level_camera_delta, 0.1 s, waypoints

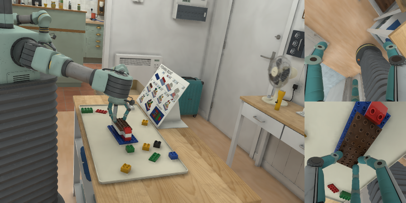R -116 576 1236, 0 100 -1, -90 0 -44, 34, tips 0 -43 147, 13 9 146, -13 9 146. L -667 418 1756, 0 100 0, 100 0 7, 142, tips 0 82 147, 71 -41 147, -71 -41 147. Base. Camera 648, 4 35 94, 99 -12 0

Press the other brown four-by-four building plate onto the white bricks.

R500500501500500500553t500485500i534518501m466518501 L500500500 B499500500
